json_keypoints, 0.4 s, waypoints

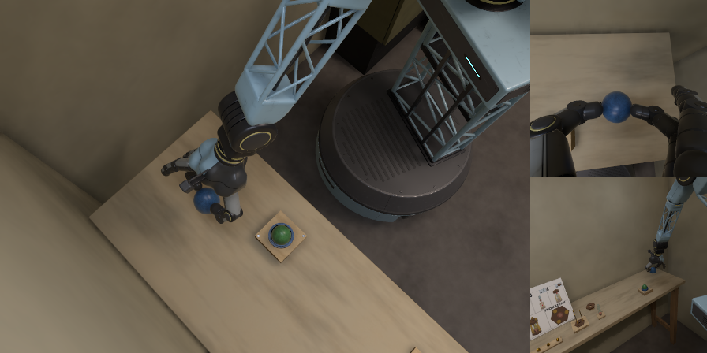R 776 147 971, 43 7 -90, 25 -97 5, 41, tips 0 -36 158, 30 96 176, 0 28 161, -30 100 174. Camera 756 431 1909, -12 -28 -95, -92 40 0
{"arm": {"points": [725.1, 139.0, 1079.8, 768.4, 176.6, 970.0, 783.9, 117.2, 973.0], "thumb": [0.0, -36.3, 158.4], "index": [30.3, 95.5, 176.1], "middle": [0.0, 28.4, 160.5], "ring": [-30.3, 99.7, 173.9]}}

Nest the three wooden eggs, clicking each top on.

{"arm": {"points": [643.8, 190.3, 1079.9, 684.8, 225.0, 970.1, 701.3, 181.7, 972.3], "thumb": [0.0, -32.0, 156.6], "index": [30.3, 94.6, 176.5], "middle": [0.0, 21.9, 157.6], "ring": [-30.3, 94.8, 176.0]}}
